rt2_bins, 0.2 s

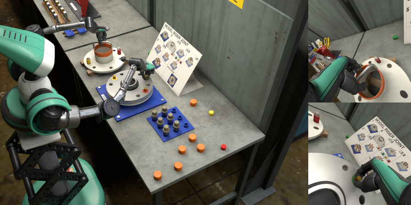R 667 73 932, 6 2 -100, 86 51 6, 9, tips 15 34 125, 24 59 126, 7 57 126, -10 43 56, -22 41 51. L 544 451 999, 0 0 -100, -70 -72 0, 36, tips 15 -22 125, 21 -72 126, 4 -73 126, -12 -73 121, -28 -74 109. Base. Camera -23 -1310 2220, 34 63 -70, 88 -48 -1

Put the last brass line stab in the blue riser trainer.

0 128 128 128 128 128 128 225 128 127 128 128 130 128 128 130 128 128 128 128 128 128 128 128 128 128 128 128 128 182 128 125 128 128 131 128 128 132 128 128 131 128 128 131 128 128 128 128
